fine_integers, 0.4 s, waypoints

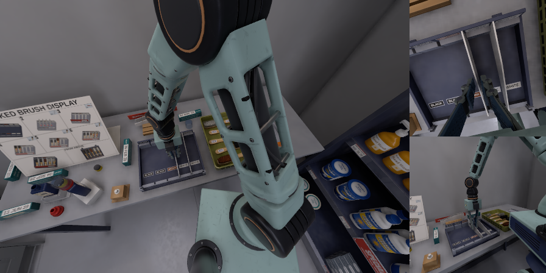R 272 317 58, 0 1 -100, 37 -93 -1, 16. Base. Camera -11 143 695, 53 6 -85, 11 -99 0
27168,31681,5753,-30776,-5871,33,1599,0,0,0

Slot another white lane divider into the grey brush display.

27567,32061,9865,-30887,-5995,51,1684,3,5,0
